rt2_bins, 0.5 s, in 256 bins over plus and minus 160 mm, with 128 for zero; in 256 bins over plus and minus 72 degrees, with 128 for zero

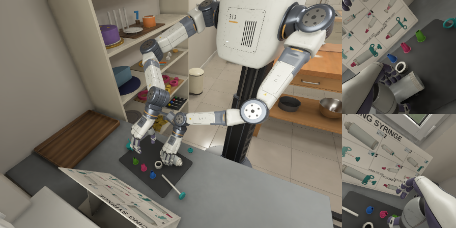R 635 -63 218, 0 1 -100, 100 -2 0, 53, tips 15 11 125, 23 83 126, 6 75 123, -10 40 66, -22 39 60. L 516 -62 32, 0 0 -100, -99 -17 0, 58, tips 15 -10 125, 21 -83 125, 4 -83 126, -12 -84 121, -28 -86 109. Camera 840 399 787, -47 -61 -64, -76 65 -6

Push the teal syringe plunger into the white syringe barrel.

0 128 128 128 128 128 128 65 128 114 126 123 140 126 129 111 95 128 128 128 128 128 128 128 128 128 128 128 128 100 128 128 128 128 128 128 128 128 128 128 128 128 128 128 128
